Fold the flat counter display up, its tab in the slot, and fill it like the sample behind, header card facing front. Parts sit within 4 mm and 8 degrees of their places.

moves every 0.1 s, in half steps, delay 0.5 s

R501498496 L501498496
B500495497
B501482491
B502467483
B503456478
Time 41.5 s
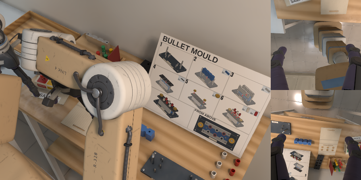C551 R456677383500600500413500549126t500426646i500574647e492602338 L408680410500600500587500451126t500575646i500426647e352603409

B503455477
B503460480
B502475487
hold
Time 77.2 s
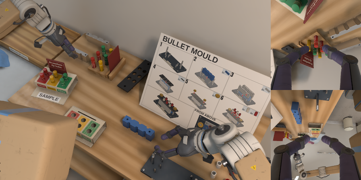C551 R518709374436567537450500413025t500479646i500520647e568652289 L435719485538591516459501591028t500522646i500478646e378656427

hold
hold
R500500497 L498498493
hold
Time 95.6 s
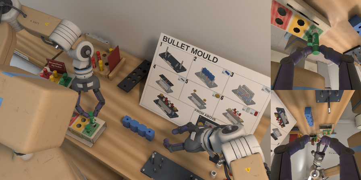C551 R524709380443567547436500423025t500479646i500520647e556652287 L457725413505591460599500513012t500514646i500486646e400650456

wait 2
L497502497
L497506497497502500500
L497508497e506500499
L498506499
L498508499
L498514499
L498520499
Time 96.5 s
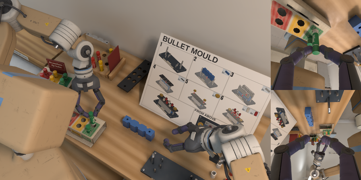C551 R524709379443567547436500423025t500479646i500520647e556652287 L457725413506591460599500513012t500514646i500486646e400650456

L497526497
L497526500
L497522500
L498516499
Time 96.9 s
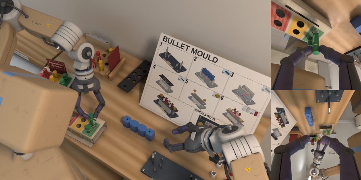C551 R524709379443567547436500423025t500479646i500520647e556652287 L457728413505591458599500512012t500514646i500486646e400651457

L497510497
hold
hold
hold
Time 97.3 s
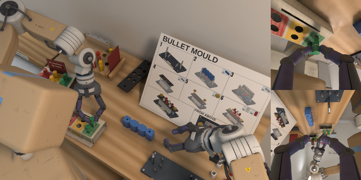C551 R524709380443567547436500423025t500479646i500520647e556652287 L457734413505591458599500512012t500514646i500486646e402655458

Li500512496
Lt500496498i500505498
L498498499t500501500i500499500
Lt500503500i500498500
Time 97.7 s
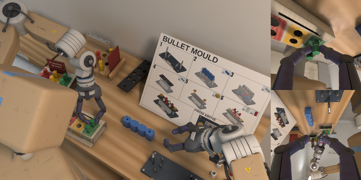C551 R524709379443567547436500423025t500479646i500520647e556652287 L457736413505591458599500512012t500514646i500486646e402656458

Lt500505500i500496500
Lt500507500i500493500
hold
Li500496500
hold
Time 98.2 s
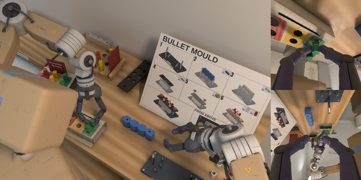C551 R524709379443567547436500423025t500479646i500520647e556652287 L457736413505591459599500512014t500515646i500485646e402656458

L497484503500498500500
L499464507500494500500
L498462522500478500500
L497474539500458500500
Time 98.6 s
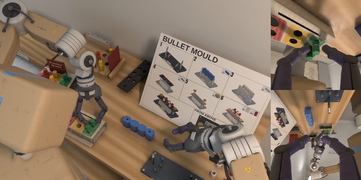C551 R524709380443567547436500423025t500479646i500520647e556652287 L457736413505591459599500512027t500522646i500479646e402656458

L495482560500446500500
L495484579500442500500
L498484594502440501500
L500486598502444501500
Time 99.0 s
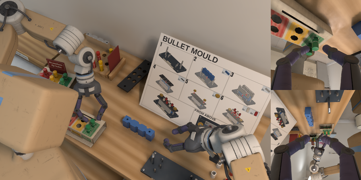C551 R524709379443567547436500423025t500479646i500520647e556652287 L457732415507591459599500516028t500523646i500478646e401654458

L500488601503446500500e467502499
L500490601501448498500e476502498
L500492601500448500500e486502499
L500494598502448501500
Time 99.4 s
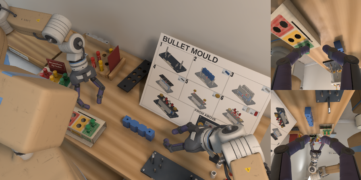C551 R524709380443567547436500423025t500479646i500520647e556652287 L457728429522591465584500554028t500523646i500478646e388655459

L500496598502444501500
L501496597503442500500
L501500584503442500500
L501502571502442501500
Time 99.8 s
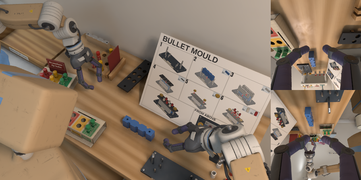C551 R524709380443568547436500423025t500479646i500520647e556652287 L458726455535591478552501585028t500523646i500478646e379656459

L501504552502454501500
L501508534503470500500
L500506518503484500500
hold
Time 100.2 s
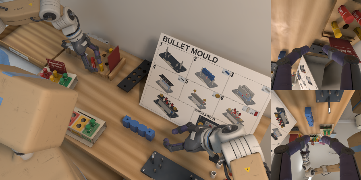C551 R524709380443568547436500423025t500479646i500520647e556652287 L458726474541591492517501598028t500523646i500478646e378657459

L500498497
L498498496500500500500
hold
L501508496
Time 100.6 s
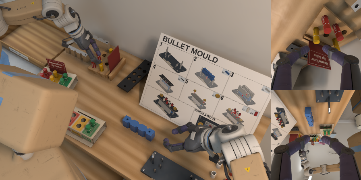C551 R524709380443568547436500423025t500479646i500520647e556652287 L458728485540591505487500599028t500523646i500478646e380659460

L502524494
L499534494
L498532496
L500518497
L498504499
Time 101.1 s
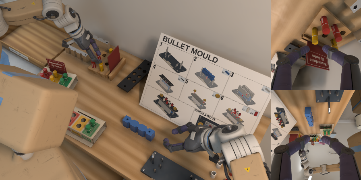C551 R524709380443568547436500423025t500479646i500520647e556652287 L458728486540591505486500599028t500523646i500478646e380659460

hold
hold
hold
hold
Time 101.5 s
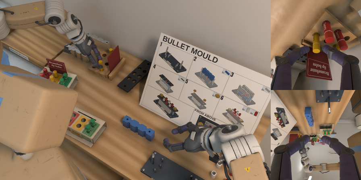C551 R524709380443568547436500423025t500479646i500520647e556652287 L459735485540591505487500599028t500523646i500478646e380662461

hold
L500496497
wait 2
Lt500498500i500502500
Lt500496500i500505500
L497498497t500496500
Lt500496500i500505500
Lt500496500i500505500
Lt500496500i500505500
Lt500496500i500505500
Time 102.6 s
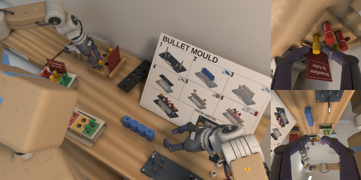C551 R524709380443568547436500423025t500479646i500520647e556652287 L459735485540591505487500599025t500521646i500480646e380663461

Lt500501500i500501500
Lt500497499i500506498
Lt500493497i500511495
Lt500490496i500514494
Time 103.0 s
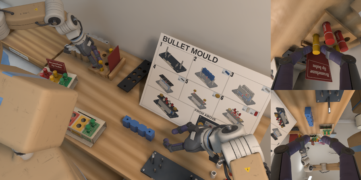C551 R524709380443568547436500423025t500479646i500520647e556652287 L459735485540591505487500599016t500517646i500485647e380663461

L500480497
L500458497t500490497e504476495
L498454490500508500500
L494460479500520500500
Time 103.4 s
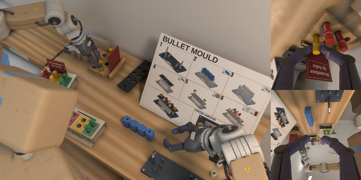C551 R524709380443568547436500423025t500479646i500520647e556652287 L459735485540591505487500599013t500516646i500487646e380663461

L491472464500536500500t500491496i500514494
L486480447500552500500
L485484430500560500500
L483484416500560500500
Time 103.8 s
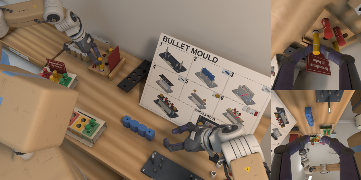C551 R524709380443568547436500423025t500479646i500520647e556652287 L459729484541591504489500599011t500515646i500487646e380659460

L479488408500558500500
L479490403499558502500
L479492400499556502500e504484495
L478492397499556502500
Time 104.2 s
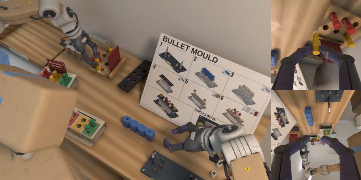C551 R524709380443568547436500423025t500479646i500520647e556652287 L457725476540591493518500598011t500515646i500487646e378658459

L478494397499556502500
L480496398498556499500
L480498401497558500500
L482500405499560502500
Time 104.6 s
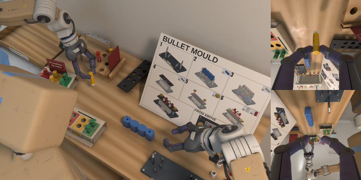C551 R524709380443568547436500423025t500479646i500520647e556652287 L452723455533591477558499581011t500515645i500487646e375656459

L485502418499558502500
L487504430499556502500
L491508448498544499500e543486494
L494508464498530499500e531492497
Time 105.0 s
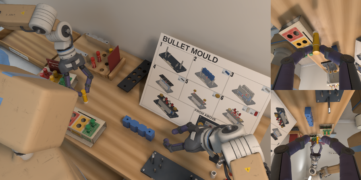C551 R524709380443568547436500423025t500479646i500520647e556652287 L448722433521591465587499550011t500515645i500487646e377653458

L494506479500516500500e521498499
L496502492
hold
L498498499498500499500
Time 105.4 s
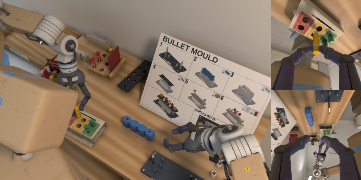C551 R524709380443567547436500423025t500479646i500520647e556652288 L444723417504592460599500510011t500515645i500487646e386650458

hold
hold
L497502500499500502500
L497506497
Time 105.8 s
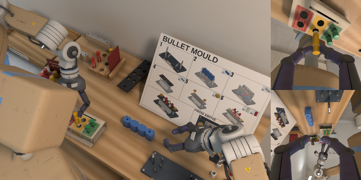C551 R524709380443567547436500423025t500479646i500520647e556652288 L444725413500592460600500499011t500515645i500487646e391649457

L497508497499500502500
L498506499
L498508499
L498512499
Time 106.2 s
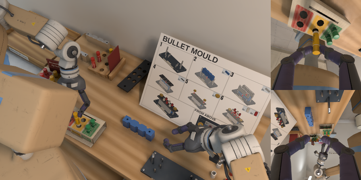C551 R524709380443567547436500423025t500479646i500520647e556652288 L444725413500591459600500499011t500515645i500487646e390649457

L498518499
L498524499
L498528499
L498526499
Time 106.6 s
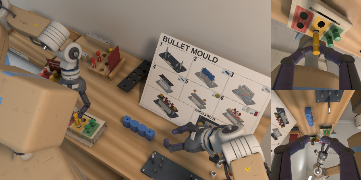C551 R524709380443567547436500423025t500479646i500520647e556652287 L444727413499591458600501499011t500515645i500487646e391651458

L498518499
L497510497
L497504497
hold
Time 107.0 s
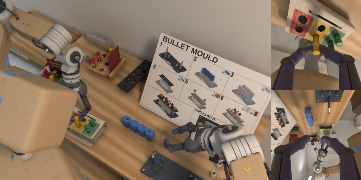C551 R524709380443567547436500423025t500479646i500520647e556652287 L444732413499591458600501499011t500515645i500487646e392653458

hold
hold
Lt500492497i500511496
Lt500497499i500505499
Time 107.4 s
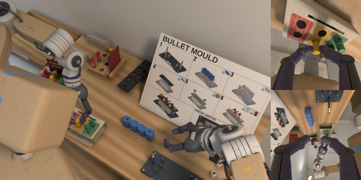C551 R524709380443567547436500423025t500479646i500520647e556652287 L444736413499591458600501499011t500515645i500487646e394656459

Lt500501500i500499500
Lt500503500i500497500
Lt500505500i500496500
Lt500507500i500492500
Lt500505500
Li500495500
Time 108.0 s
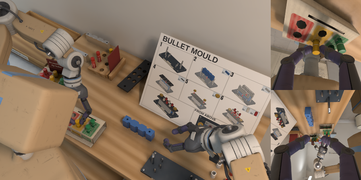C551 R524709380443567547436500423025t500479646i500520647e556652287 L444736413499591458600501499012t500515646i500487647e394656459

hold
L500478503
L501456508500498500500
L506444531500484500500
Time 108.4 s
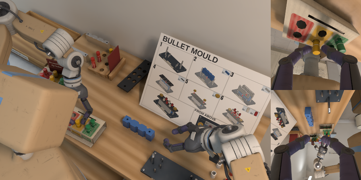C551 R524709380443567547436500423025t500479646i500520647e556652287 L444736413499591458600501499026t500522646i500480647e393656459

L511446556500464500500
L519458578500450500500e458490497
L522470593500444500500e466496498
L524478600501440498500e473502498
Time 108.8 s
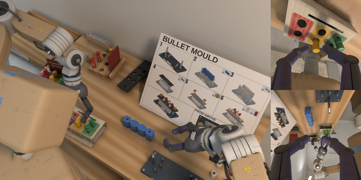C551 R524709380443567547436500423025t500479646i500520647e556652287 L444733414499591458600501499028t500523646i500478647e393655459

L524484603503440500500
L526488601502442501500
L526490601502444501500
L527492602503444500500
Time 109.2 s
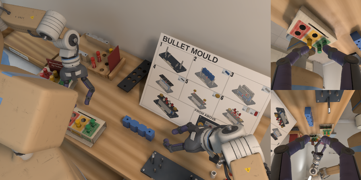C551 R524709380443567547436500423025t500479646i500520647e556652287 L448723427511591459596501527028t500523646i500478647e385651458

L527494600503444500500
L527496600503442500500
L527498602503440500500
L529502601503442500500
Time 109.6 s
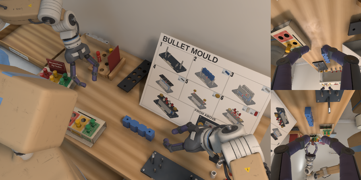C551 R524709380443568547436500423025t500479646i500520647e556652287 L454720450527591468575501566028t500523646i500478647e381652458

L530506599503440503500
L529514594503440503500
L527522590503442500500
L519530562503464500500
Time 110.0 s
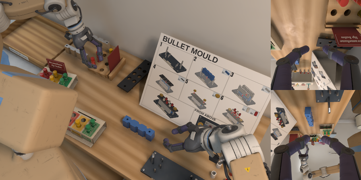C551 R524709380443568547436500423025t500479646i500520647e556652287 L461719476539591484536501593028t500523646i500478647e385654459

L509534536503484500500
L504524517
L500508503
L500500497
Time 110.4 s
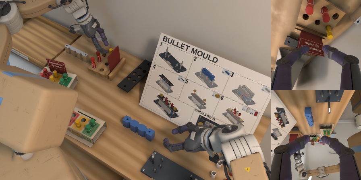C551 R524709380443568547436500423025t500479646i500520647e556652287 L466721495541591500498501600028t500523646i500478647e394655459

hold
hold
hold
hold
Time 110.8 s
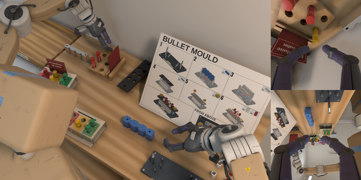C551 R524709380443568547436500423025t500479646i500520647e556652287 L468727503540591505486501599028t500523646i500478647e401659459

L497498495
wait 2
L500514497
L501532498
L500536497
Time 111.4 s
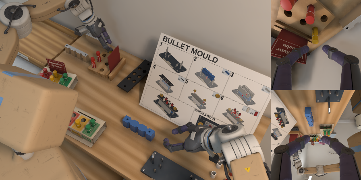C551 R524709380443567547436500423025t500479646i500520647e556652287 L468728503540591505486500599028t500523646i500478647e401660459

L500528497
L498516496
hold
hold
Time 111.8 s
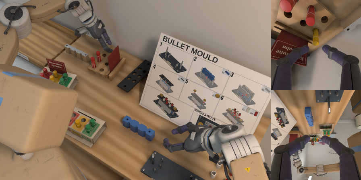C551 R524709380443567547436500423025t500479646i500520647e556652287 L469731503540591505486500599028t500523646i500478647e401662460

hold
Lt500496500i500505500
hold
Lt500496500i500505500
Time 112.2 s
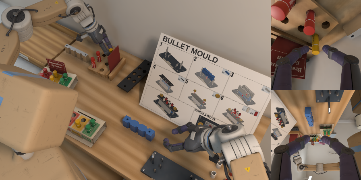C551 R524709380443568547436500423025t500479646i500520647e556652287 L469736503540591505486500599028t500523646i500478647e400664460

Lt500496500i500505500
Lt500496500i500505500
Lt500496500i500505500
Lt500496501i500505500
Lt500499500i500504499
Lt500495498i500509496
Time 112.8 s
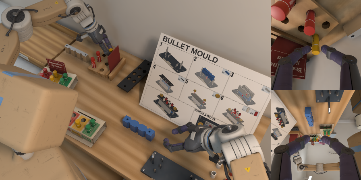C551 R524709380443568547436500423025t500479646i500520647e556652287 L469736503540591505486500599021t500519646i500482647e400664460

Lt500492495i500514493
L498484496t500491495i500514493
L498460496t500490496i500514494
L496446489500506500500e508466491
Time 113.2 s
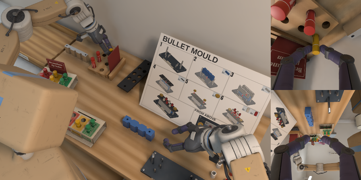C551 R524709380443568547436500423025t500479646i500520647e556652287 L469736503541591505486500599013t500515647i500486647e400664460

L492446478500520500500
L487454456500536500500
L480464429500552500500
L474472409500558500500
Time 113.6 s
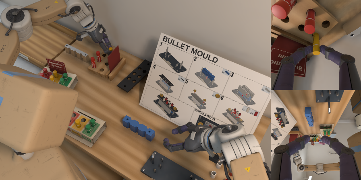C551 R524709380443568547436500423025t500479646i500520647e556652287 L469734502540591505486500599011t500515645i500488646e400663460

L470478398499558502500
L469482392499554502500
L471486391499550502500
L471490391499548502500
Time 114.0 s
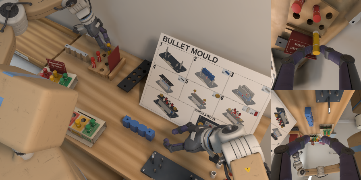C551 R524709380443567547436500423025t500479646i500520647e556652287 L467723494541591496511500599011t500515645i500487646e396655459

L472492392497548500500
L471496391497548500500e483490496
L471498393498548499500
L472502392497550500500
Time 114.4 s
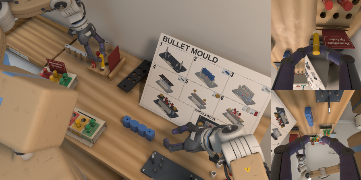C551 R524709380443567547436500423025t500479646i500520647e556652287 L460719471535592481549499587011t500515645i500487646e386652458

L474506393499552502500
L476510397499556502500
L478516407497558500500
L481522425497550500500
